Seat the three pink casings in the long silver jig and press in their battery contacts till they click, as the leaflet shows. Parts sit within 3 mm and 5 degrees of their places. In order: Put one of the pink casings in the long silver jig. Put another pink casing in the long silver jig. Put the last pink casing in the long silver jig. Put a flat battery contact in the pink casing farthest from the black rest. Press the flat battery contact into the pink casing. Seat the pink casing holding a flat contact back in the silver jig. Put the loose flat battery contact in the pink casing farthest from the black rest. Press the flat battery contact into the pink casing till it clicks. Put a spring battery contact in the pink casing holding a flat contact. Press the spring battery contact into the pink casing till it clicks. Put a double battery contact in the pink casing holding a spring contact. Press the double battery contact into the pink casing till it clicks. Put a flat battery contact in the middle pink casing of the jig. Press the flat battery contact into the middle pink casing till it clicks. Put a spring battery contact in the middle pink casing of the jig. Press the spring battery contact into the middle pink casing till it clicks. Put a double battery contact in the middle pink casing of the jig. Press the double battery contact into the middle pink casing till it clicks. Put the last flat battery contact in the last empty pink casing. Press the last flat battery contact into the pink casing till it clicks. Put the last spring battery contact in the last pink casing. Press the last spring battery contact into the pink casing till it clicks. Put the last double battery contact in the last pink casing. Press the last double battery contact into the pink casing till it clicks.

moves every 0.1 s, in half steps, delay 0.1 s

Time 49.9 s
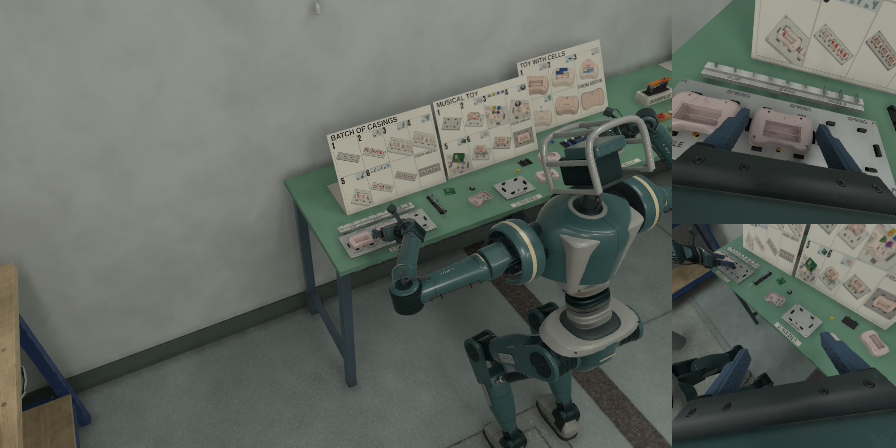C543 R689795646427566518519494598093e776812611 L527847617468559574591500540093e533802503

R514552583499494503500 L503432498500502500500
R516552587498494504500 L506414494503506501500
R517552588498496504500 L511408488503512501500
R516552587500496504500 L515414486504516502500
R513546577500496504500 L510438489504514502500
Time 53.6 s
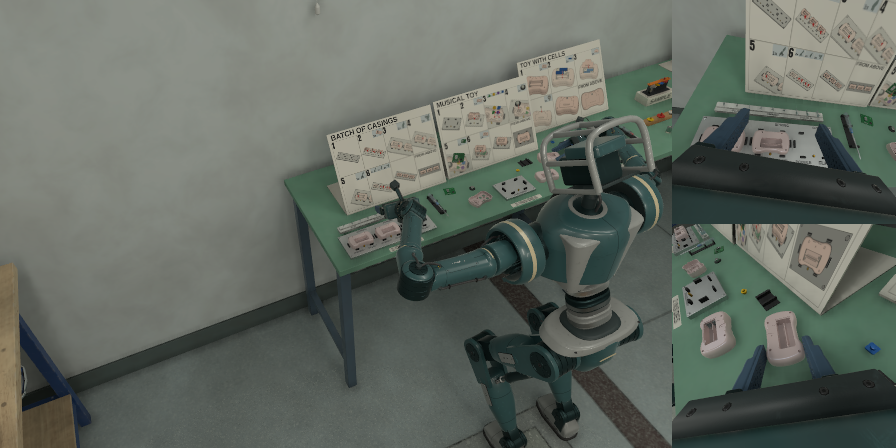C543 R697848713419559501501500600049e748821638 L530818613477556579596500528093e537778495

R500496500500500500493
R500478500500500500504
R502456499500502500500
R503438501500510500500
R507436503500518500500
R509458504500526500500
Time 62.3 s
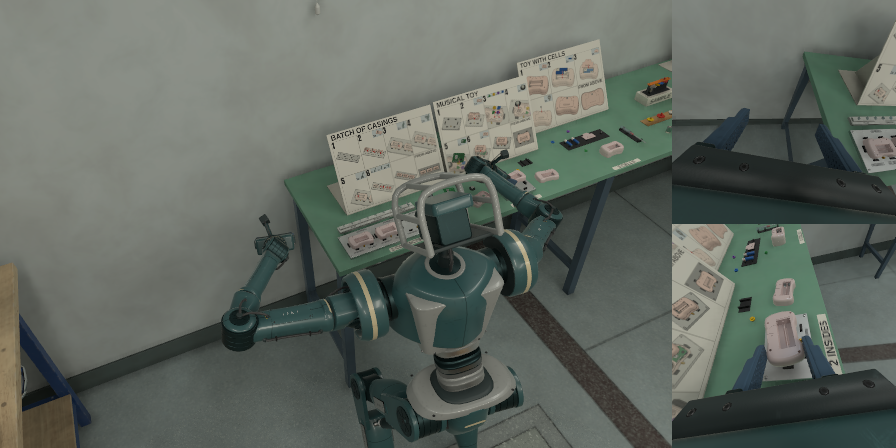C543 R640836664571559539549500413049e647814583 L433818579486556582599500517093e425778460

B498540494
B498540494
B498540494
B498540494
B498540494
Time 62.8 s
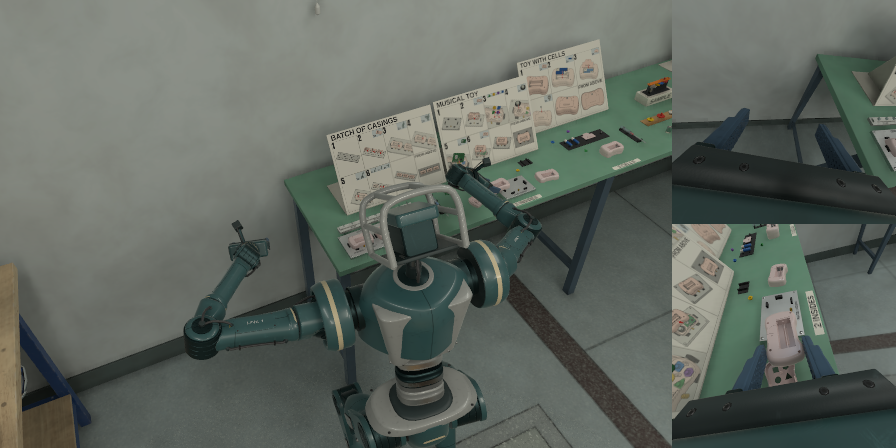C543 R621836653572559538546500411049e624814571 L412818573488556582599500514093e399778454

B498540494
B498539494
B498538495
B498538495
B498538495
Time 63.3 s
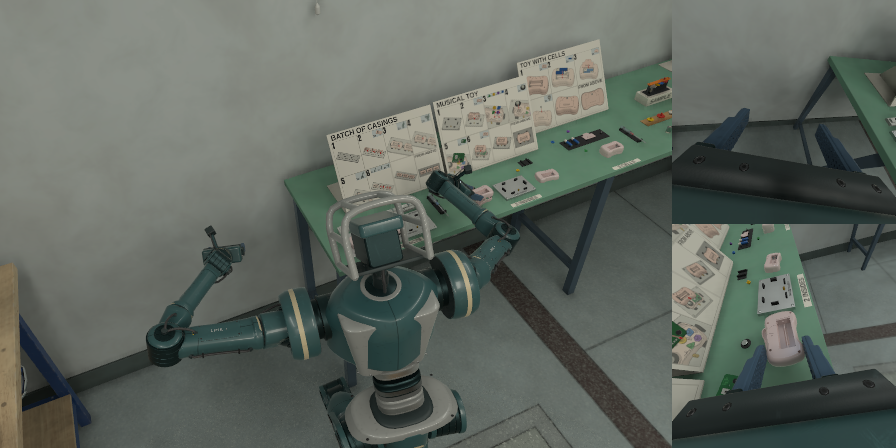C543 R605836644572559536544500410049e606814562 L394818568490556582599500512093e378778450

B498537494
B498536494
B498535495
B498534495
B498534495
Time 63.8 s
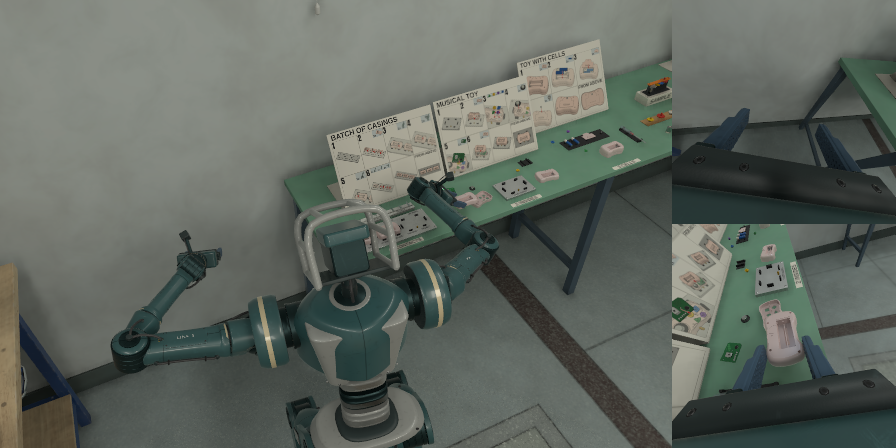C543 R591836637573559535543500410049e592814556 L378818565492556582599500510093e363778447

B498533495
B498532496
B498531496
B498530495
B498528495
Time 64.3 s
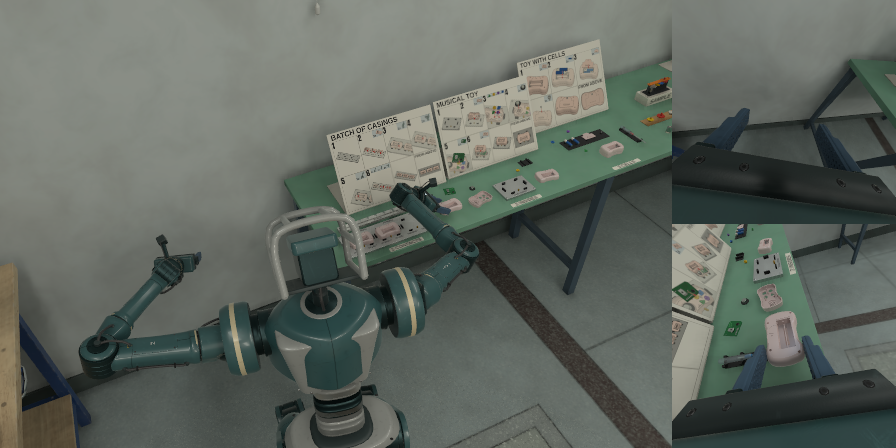C543 R575836629574559533541500409049e573814547 L361818561493556583600500508093e342778444

B499527496
B499526497
B499526496
B498525496
B498523497
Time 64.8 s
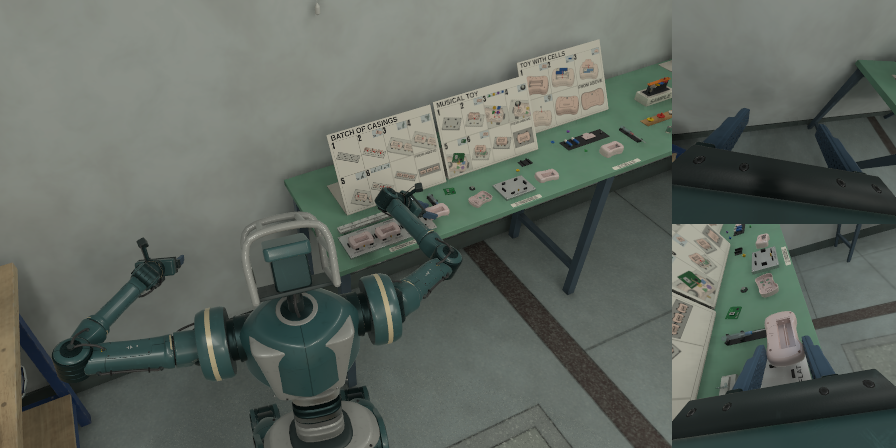C543 R563836623574559532539500408049e561814541 L349818559495556583600500507093e328778442

B499521497
B499520497
B499519497
B499517497
B499516498
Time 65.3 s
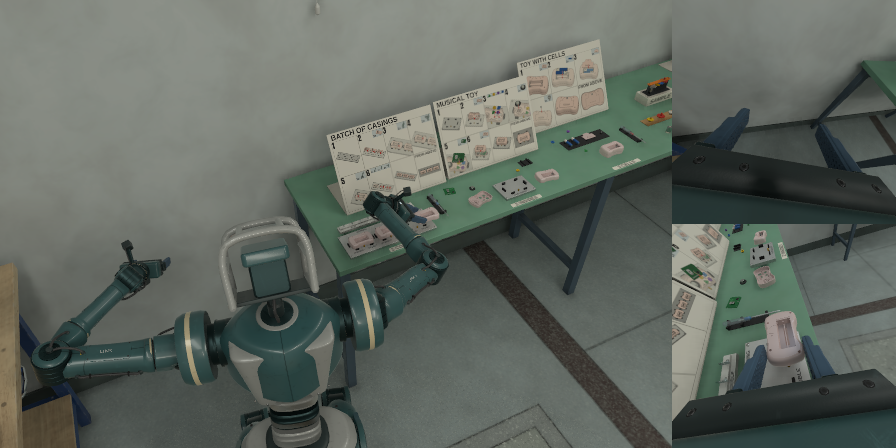C543 R555836619575559531539500408049e553814538 L340818557496556583600500506093e319778440

B499515498
B499514498
B499512498
B500510499
B500508499
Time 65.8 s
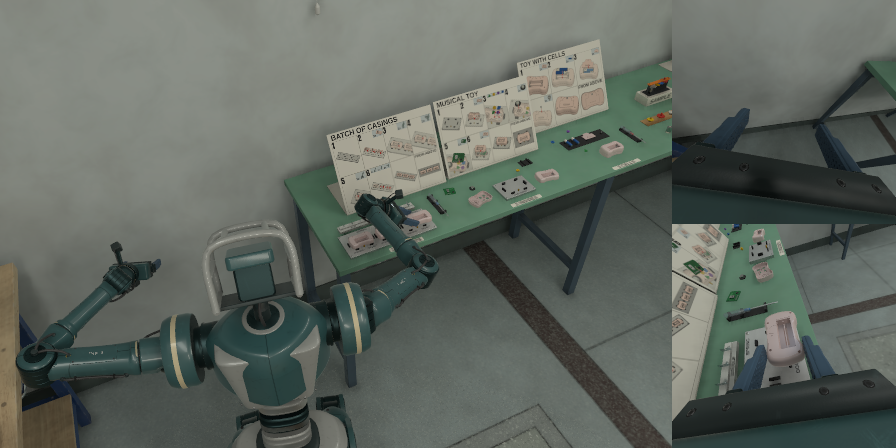C543 R549836616575559531538500407049e546814535 L333818556496556583600500505093e311778439

B500507499
B499506499
B499505499
hold
hold
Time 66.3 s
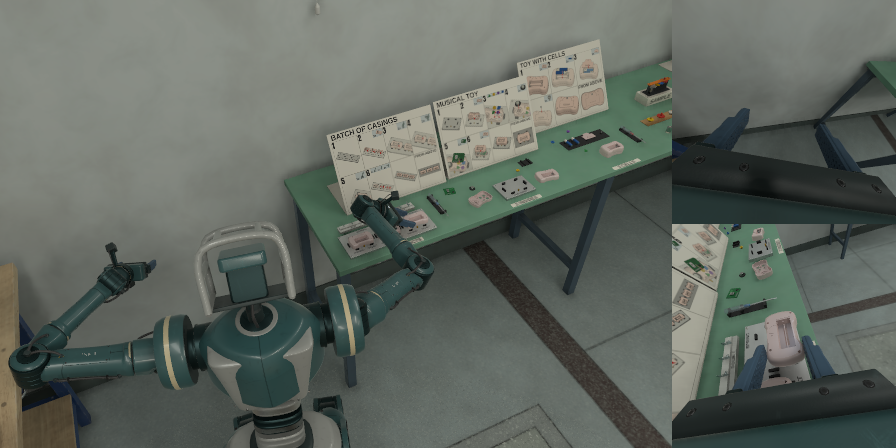C543 R546836615575559530537500407049e542814534 L330818555497556583600500504093e307778439

hold
R500510519
R501518535500498500500e481492519
R500522538500496500500e486484516
R500516531e486486516
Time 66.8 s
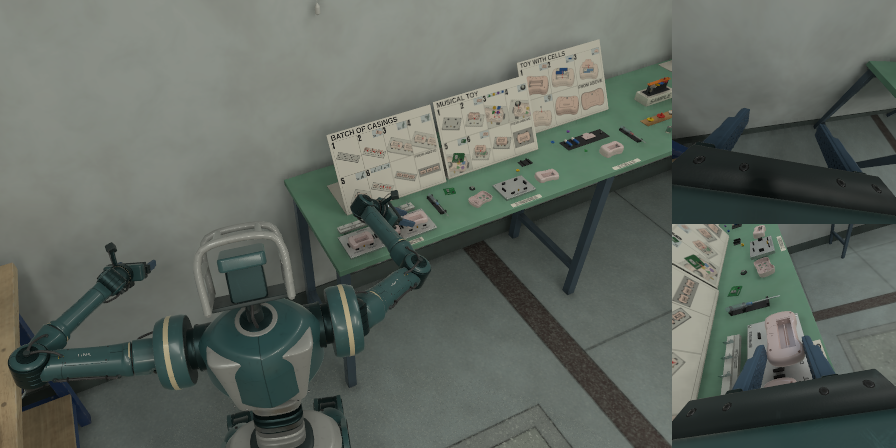C543 R546838620575559531538500408049e539812537 L330818555497556583600500504093e307778439

R499508517e491494508
Re498498501
hold
hold
R501516502502500499500e502498499
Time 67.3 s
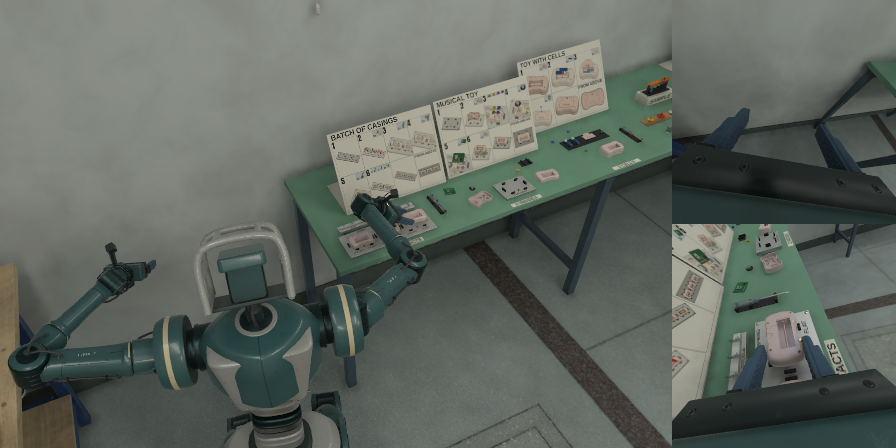C543 R546840623574559532539500408049e538812538 L330818555497556583600500504093e307778439

R501528502e502496499
R500526500e502496499
R500518500e501494502
R500510500
hold
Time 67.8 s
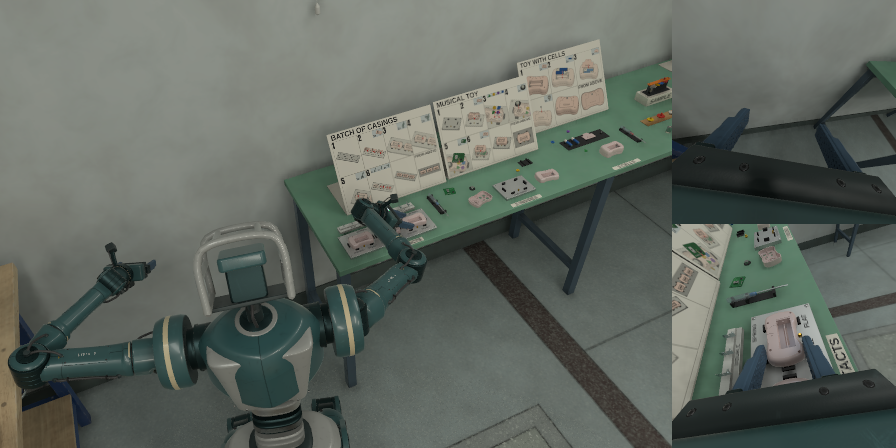C543 R546845623575558532539501408049e538811538 L330818555497556583600500504093e307778439

hold
R500502500500500500518
hold
hold
hold
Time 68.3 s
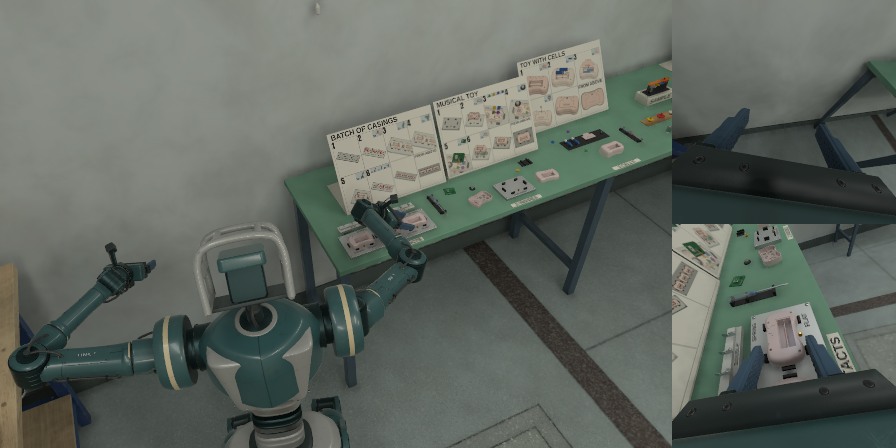C543 R546845623575558532539501408063e538811538 L330818555497556583600500504093e307778439

hold
hold
R500490500
R500476500e506480501
R500460500e508466502
R500446500e510456501
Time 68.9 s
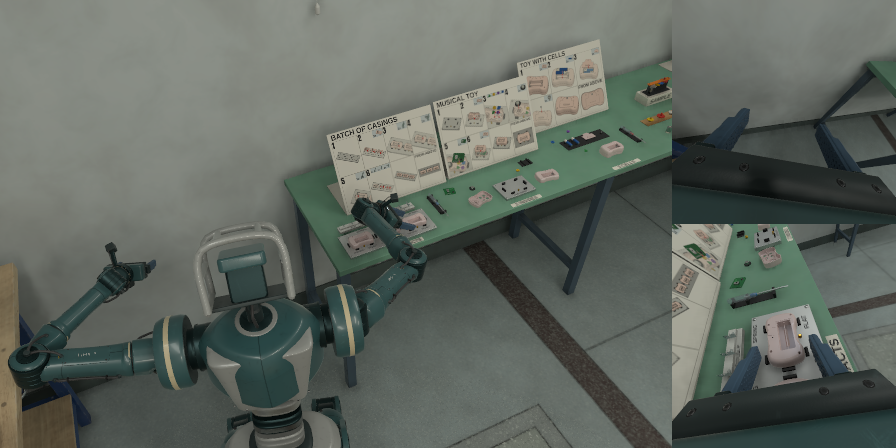C543 R546842623575558532539501408067e539807538 L330818555497556583600500504093e307778439

R500448500e507458503
R501462502e504466502
R501478502
hold
R500498500
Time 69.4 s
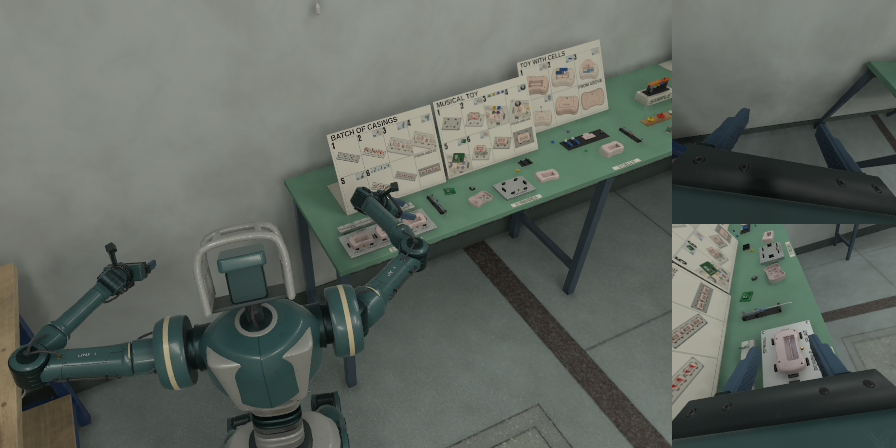C543 R546832623575558532539501408067e540800539 L330818555497556583600500504093e307778439

hold
hold
B500499500
B501493500
B503486500
B505479500
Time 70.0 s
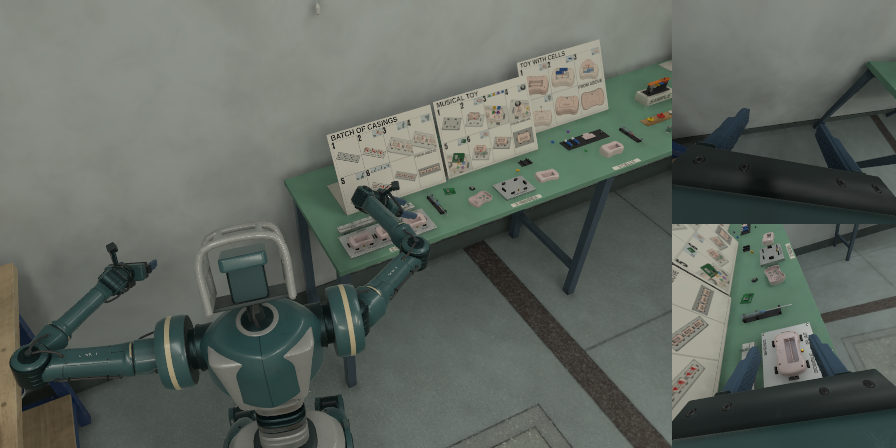C543 R548832624575558532539501408067e543799540 L332818556497556583600500504093e310778440

B506473500
B507469501
B507468501
B507468500
B507470500
